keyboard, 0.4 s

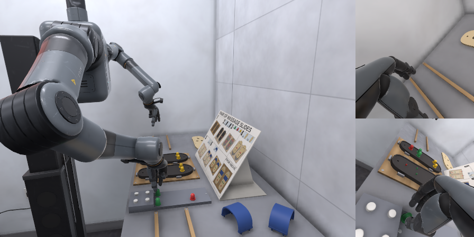R -97 421 682, 0 100 1, 13 -1 99, 20, tips 17 29 123, 25 65 124, 6 65 125, -13 40 67. L -155 307 1220, 0 100 1, -13 1 -99, 96, tips 17 12 122, 29 -106 124, 6 -107 125, -13 -40 67. Base. Camera 479, -1 23 97, 100 3 0

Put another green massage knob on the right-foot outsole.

R> f20 s1 x1
